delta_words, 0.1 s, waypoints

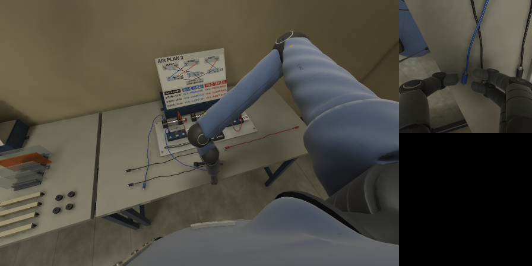R 79 824 360, 16 97 16, 1 -17 99, 24, tips 0 -24 159, 15 22 160, -15 22 160. Base. Head -16 53. Camera 829, 0 80 59, 100 0 0

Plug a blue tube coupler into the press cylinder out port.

R down 5 away 1 ccw 2 open 1i500501500m500500500 B500500500 E504500
